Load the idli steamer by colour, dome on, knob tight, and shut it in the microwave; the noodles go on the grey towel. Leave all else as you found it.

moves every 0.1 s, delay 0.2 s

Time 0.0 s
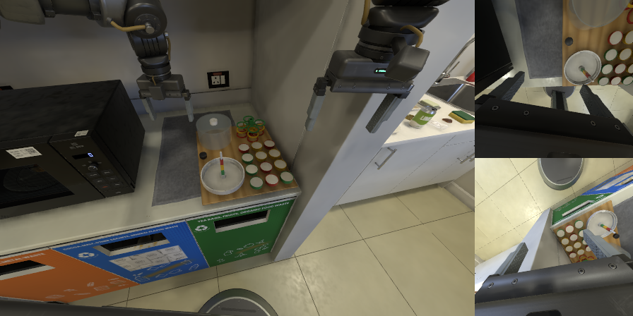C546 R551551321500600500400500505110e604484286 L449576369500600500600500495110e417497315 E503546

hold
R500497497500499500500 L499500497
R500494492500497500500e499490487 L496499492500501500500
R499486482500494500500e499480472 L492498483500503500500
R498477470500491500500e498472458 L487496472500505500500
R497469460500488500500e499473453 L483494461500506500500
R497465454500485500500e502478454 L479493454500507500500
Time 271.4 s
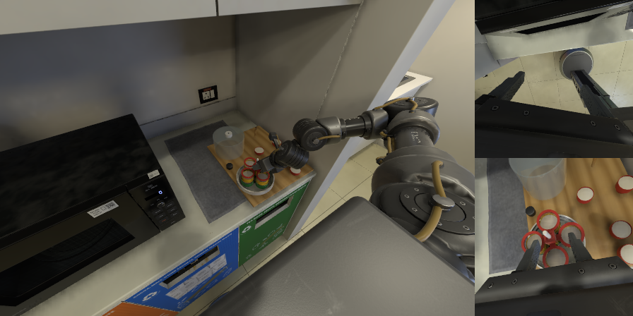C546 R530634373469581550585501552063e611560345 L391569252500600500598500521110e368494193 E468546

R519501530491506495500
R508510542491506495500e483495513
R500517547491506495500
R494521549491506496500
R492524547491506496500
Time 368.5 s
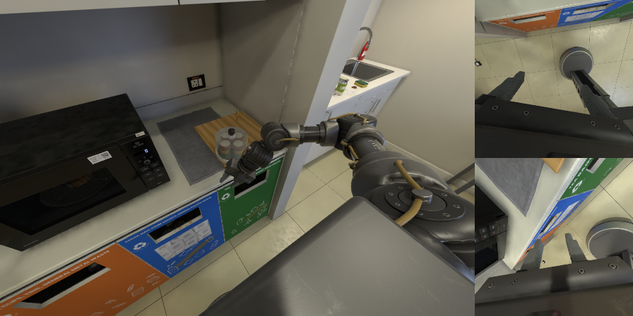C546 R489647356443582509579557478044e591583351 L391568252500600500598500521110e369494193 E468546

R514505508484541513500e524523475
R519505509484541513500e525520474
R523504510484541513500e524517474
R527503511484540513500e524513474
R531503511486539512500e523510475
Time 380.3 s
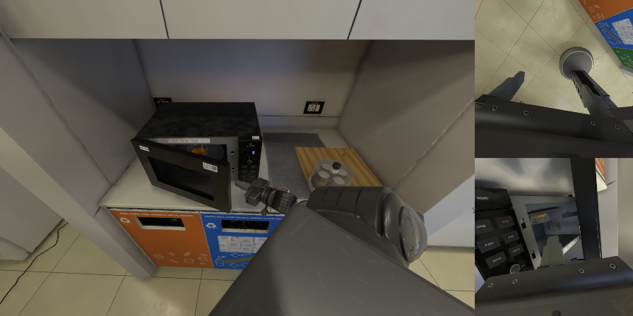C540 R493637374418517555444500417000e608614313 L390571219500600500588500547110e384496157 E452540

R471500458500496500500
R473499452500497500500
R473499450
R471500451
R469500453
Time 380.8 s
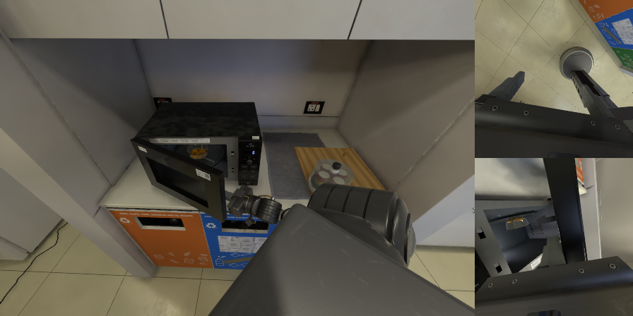C540 R477637354415517549450500414000e598627304 L390571219500600500588500547110e384496157 E452540

R467500456
R463500457
R462500459
R463499464
R467500470
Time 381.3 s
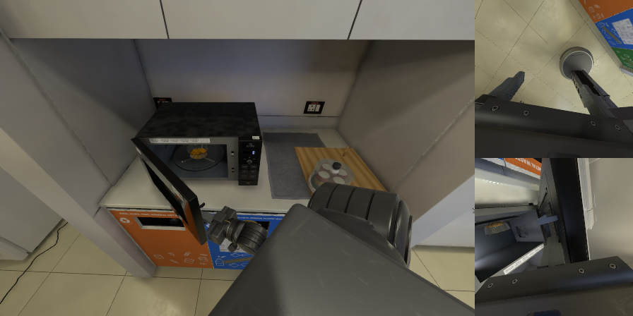C540 R462637334415517549450500414000e578642279 L390570219500600500588500547110e384496157 E452540

R475500478
R485500486
R494500494
hold
hold
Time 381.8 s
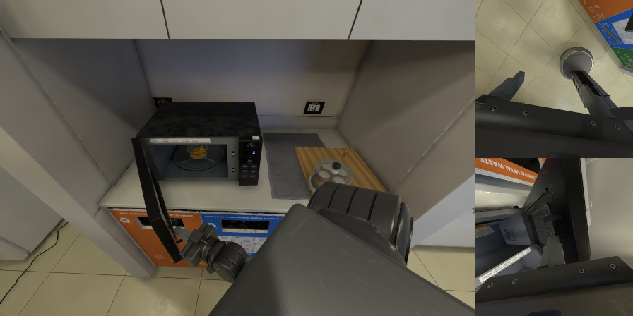C540 R449637321415517549450500413000e565645267 L390571219500600500588500547110e384496157 E452540

R500500500
hold
R500500502500500500534
R502500507499502499500
R505499515499506498500
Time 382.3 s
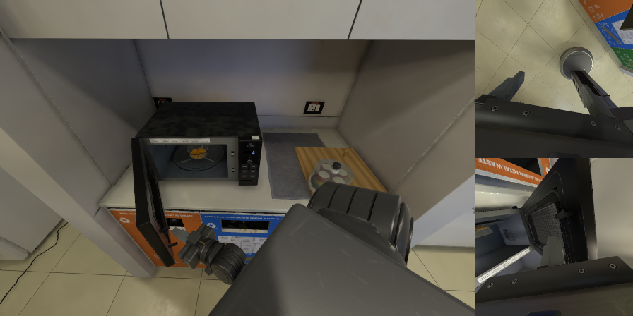C540 R448637321415517549450500413000e565645267 L390571219500600500588500547110e384496157 E452540

R508498527498510497500
R508499538497514496500
R508500547495516496500
R507501554495517496500
R505502558495517496500
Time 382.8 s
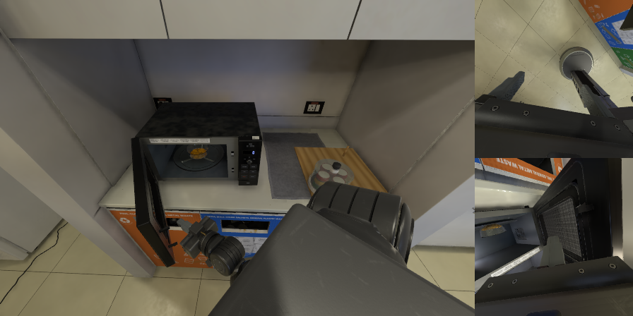C540 R451636334424523561437499422010e555647264 L390571219500600500588500547110e384496157 E452540

R504504560495517497500
R504504560494517497500
R504504560494518497500
R503504560495518497500e446496529
R503504559495517497500e457494544
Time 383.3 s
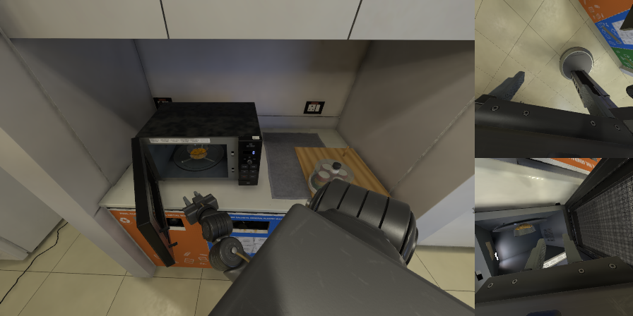C540 R454638364446533578417497444034e529648273 L390571219500600500588500547110e384496157 E452540

R505504559495517497500e462491549
R505503561494517497500
R505504559494517497500
R504503556495516497500
R503503552495516497500
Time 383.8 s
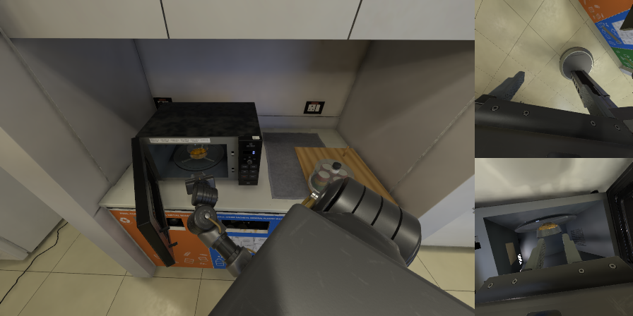C540 R456640397476544586403498474034e508642295 L390570219500600500588500547110e384496156 E452540

R503502544496513498500
R503502532497510499500
R503502519498506499500
R502500508
hold
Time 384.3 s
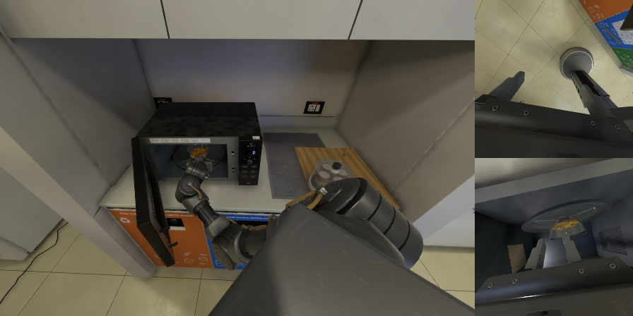C540 R457642417495550586400500494034e495632311 L390570219500600500588500547110e384496156 E452540

R500499499
hold
hold
hold
hold
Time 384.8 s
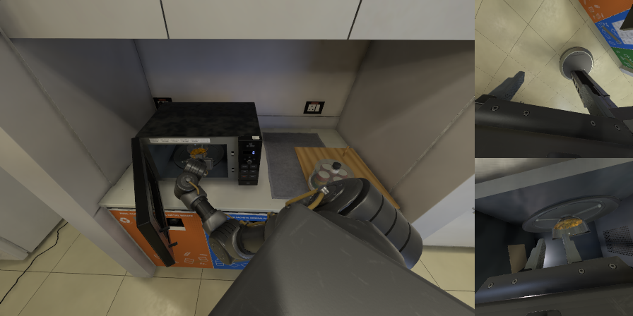C540 R457641417495550586400500495034e495632311 L390570219500600500588500547110e384496157 E452540

hold
R501499505501500502500
R502498511501501505500
R504497521502502509500
R505496530503503513500
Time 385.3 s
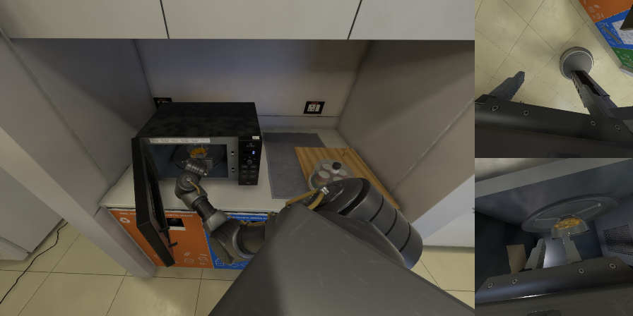C540 R458641420494549587400497495034e496632312 L390571219500600500588500547110e384496157 E452540

R506498538504504514500
R505500542503503513500
R501505541502502510500
R499510540502501506500
R497513534
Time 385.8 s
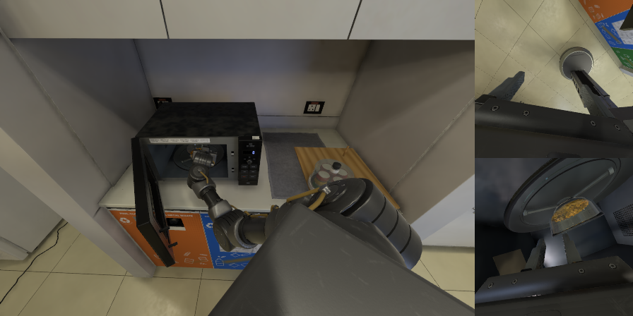C540 R460641438489543590403476500034e497628322 L390570219500600500588500547110e384496157 E452540

R498512528
R498508518
R499505509
R500501504
hold
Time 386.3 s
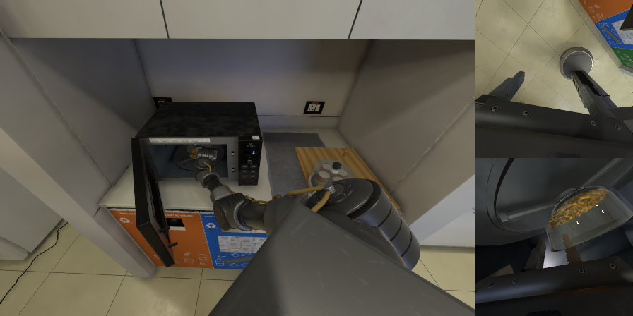C540 R458646450489542590403474500034e496622331 L390570219500600500588500547110e384496156 E452540

hold
R500500500500500500466
hold
hold
R500500499
hold
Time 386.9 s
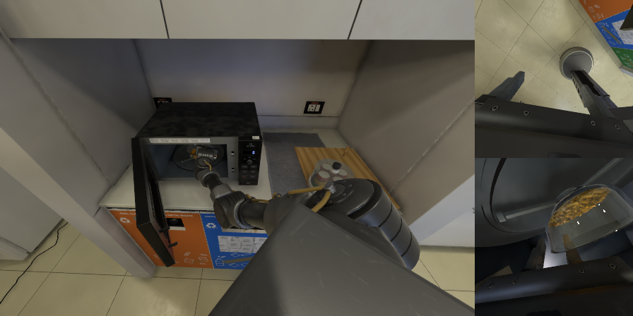C540 R459646451489542590403474500013e496622332 L390570219500600500588500547110e384496157 E452540

hold
hold
hold
R500498497
R500495493
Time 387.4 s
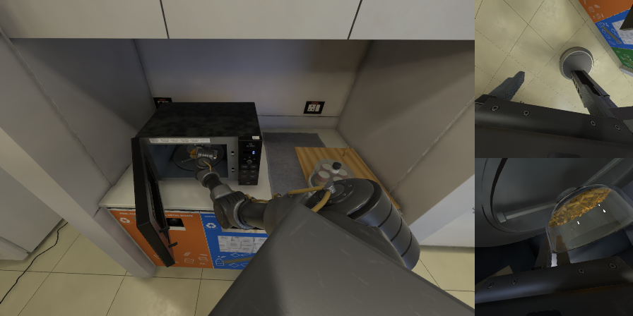C540 R459646450489542590403474500010e496622332 L390570219500600500588500547110e384496157 E452540

R501489483500499500500
R503484472500499501500
R504482458500498501500
R506483449501496501500
R507488444501494500500
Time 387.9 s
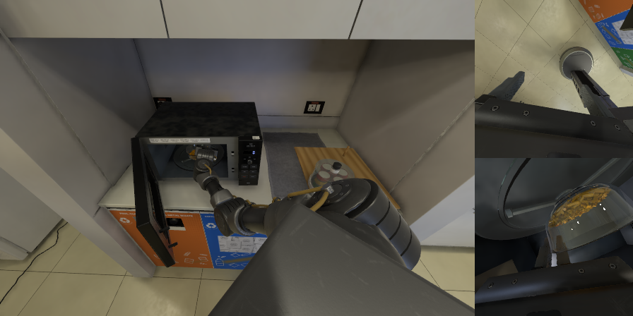C540 R459641439487543589403474498010e498629322 L390570219500600500588500547110e384496156 E452540

R510493443500492500500
R513496445500491501500
R518498447500489501500
R525499449501489500500e544523460
R531499452501489500500
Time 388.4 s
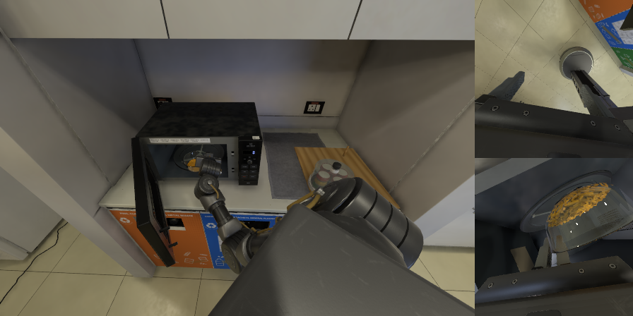C540 R465638411473543586405474483010e509642300 L390571219500600500588500547110e384496157 E452540

R537500457501489501500
R543500463500490501500
R549501469500492500500
R551502474500494500500
R554504477500495500500
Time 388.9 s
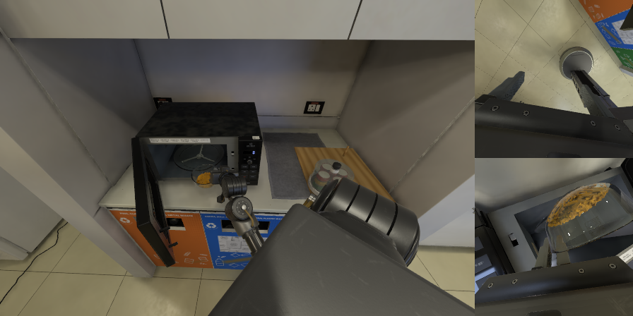C540 R482638392459542581409474468010e543649286 L390571219500600500588500547110e384496157 E452540

R555505481
R557505485
R558505490500501500500
R559505494500504500500
R560506498500507500500
